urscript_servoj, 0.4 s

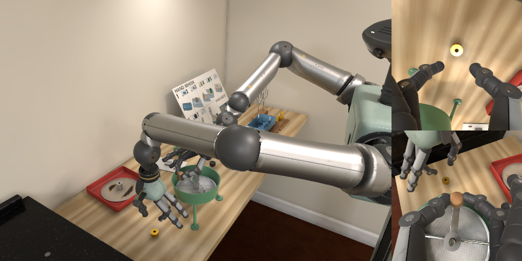R joints 115 10 -124 97 -11 -9 -150, 620 180 173, 43 69 -58, 86 -51 4, 14, tips 0 -17 144, 23 77 145, 0 15 146, -23 78 145. L joints 109 30 -122 64 -76 24 -55, 657 318 93, 0 0 -100, 100 4 0, 37, tips 0 28 145, 23 -103 129, 0 -26 146, -23 -102 129. Torso joints 644. Camera 250 918 771, 35 -81 -47, -92 -39 -1
servoj([1.9991, 0.1715, -2.1602, 1.6933, -0.1978, -0.1552, -2.6111]) # right
rq_move(227) # right
set_thumb([0.000, -0.017, 0.144]) # right
set_index([0.023, 0.077, 0.145]) # right
set_middle([0.000, 0.015, 0.146]) # right
set_ring([-0.023, 0.078, 0.145]) # right
servoj([1.9012, 0.5228, -2.1369, 1.1119, -1.3340, 0.4226, -0.9672]) # left
rq_move(180) # left
set_thumb([0.000, 0.028, 0.145]) # left
set_index([0.023, -0.103, 0.129]) # left
set_middle([0.000, -0.026, 0.146]) # left
set_ring([-0.023, -0.102, 0.129]) # left
set_torso([0.644])

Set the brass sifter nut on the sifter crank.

servoj([1.9822, 0.1688, -2.1678, 1.6898, -0.1871, -0.1656, -2.6224]) # right
rq_move(255) # right
set_thumb([0.000, 0.006, 0.133]) # right
set_index([0.023, 0.077, 0.146]) # right
set_middle([0.000, -0.021, 0.124]) # right
servoj([1.9009, 0.5219, -2.1371, 1.1107, -1.3341, 0.4230, -0.9675]) # left
rq_move(179) # left
set_index([0.023, -0.102, 0.130]) # left
set_middle([0.000, -0.027, 0.146]) # left
set_ring([-0.023, -0.103, 0.129]) # left
